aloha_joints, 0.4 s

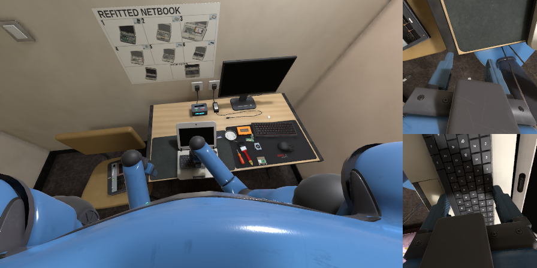R joints -35 1 100 0 -101 -54, 375 -7 810, 0 0 -100, 100 -1 0, 80. L joints 12 -19 127 0 -108 -33, 308 264 855, 0 0 -100, -36 -93 0, 58. Torso joints 705. Base. Head -5 60. Camera 97 -4 1614, 49 -4 -87, -8 -100 0
[0.210, -0.324, 2.214, 0.001, -1.891, -0.573, 0.62, -0.610, 0.015, 1.754, 0.006, -1.769, -0.945, 0.85, 0.705, 0.000, 0.000, 0.000, -0.081, 1.051]

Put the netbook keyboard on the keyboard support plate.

[0.211, -0.324, 2.214, 0.002, -1.891, -0.574, 0.62, -0.612, 0.016, 1.736, 0.005, -1.753, -0.944, 0.77, 0.705, 0.000, 0.000, 0.000, -0.081, 1.051]
